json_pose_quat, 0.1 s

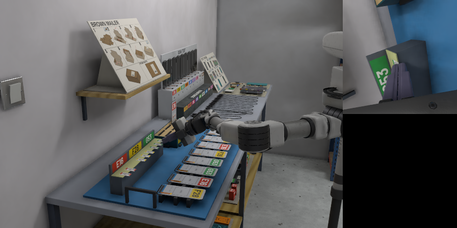R 832 -304 89, 80 -34 -50, -46 20 -87, 0. Camera 894 1137 632, -6 -96 -28, -100 6 -1
{"arm": {"position": [0.832, -0.304, 0.089], "rotation": [0.275, -0.476, 0.724, -0.418], "gripper": 0.000}}

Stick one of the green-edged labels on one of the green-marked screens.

{"arm": {"position": [0.834, -0.305, 0.102], "rotation": [0.273, -0.477, 0.724, -0.416]}}
